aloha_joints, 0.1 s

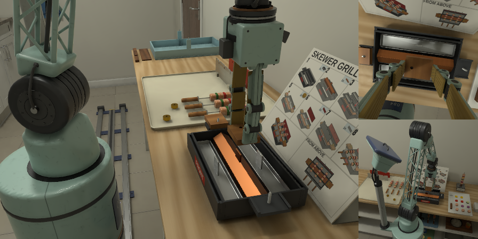R joints 18 10 136 3 34 -20, 466 -131 153, 1 3 -100, -2 -100 -3, 69. Torso joints 16. Base. Camera 205 -698 482, 17 88 -45, 98 -20 -3
[0.315, 0.172, 2.378, 0.058, 0.592, -0.341, 0.39, 0.016, 0.000, 0.000, 0.000]

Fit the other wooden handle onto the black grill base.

[0.417, 0.188, 2.350, -0.005, 0.603, -0.389, 0.33, 0.016, 0.000, 0.000, 0.000]
